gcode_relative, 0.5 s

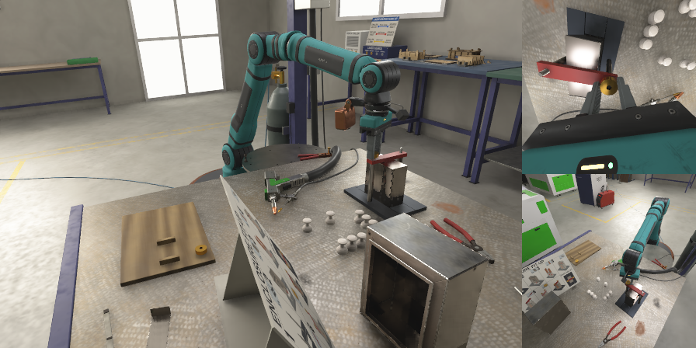R 853 261 177, 0 0 -100, 52 -86 0, 29. Camera 1716 -324 562, -88 24 -40, 28 96 -5

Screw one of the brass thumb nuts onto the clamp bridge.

G91 G1 X-0.5 Y-0.2 Z1.5 A-0.3 B-0.6 C47.0 S44.2
